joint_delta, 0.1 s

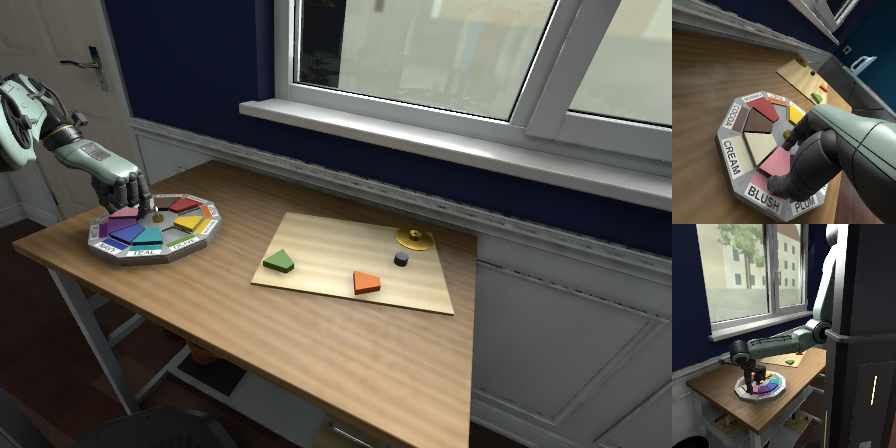R joints -101 9 79 -31 -111 123, 111 396 44, 0 0 -100, 89 -45 0, 30, tips 19 21 149, 19 87 150, 8 54 76, -14 51 68. Torso joints 780. Camera 295 -327 440, 37 76 -54, 92 -37 10

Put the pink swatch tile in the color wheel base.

R500499501500500500485t501510499i502490499m500500500r500500500
